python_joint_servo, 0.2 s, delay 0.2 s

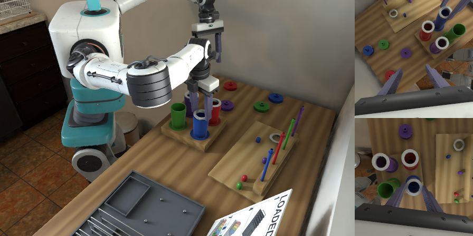R joints 118 57 -115 122 -82 75 29, 409 -223 990, 11 7 -99, 53 -85 0, 57. L joints 107 28 -98 89 -72 76 -12, 508 54 1049, 8 -25 -97, -95 -31 0, 80. Torso joints 384. Base. Camera 194 -978 1578, 13 77 -62, 99 -16 1
right.servo_j([2.054, 0.997, -2.002, 2.126, -1.425, 1.305, 0.507])
right.gripper.move(0.057)
left.servo_j([1.874, 0.486, -1.709, 1.553, -1.249, 1.325, -0.217])
left.gripper.move(0.080)
torso.move(0.384)
base.move(0.000, 0.000, 0.000)

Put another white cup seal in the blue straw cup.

right.servo_j([2.054, 0.997, -2.028, 2.131, -1.442, 1.279, 0.509])
right.gripper.move(0.076)
left.servo_j([1.872, 0.486, -1.710, 1.552, -1.250, 1.323, -0.218])
torso.move(0.385)
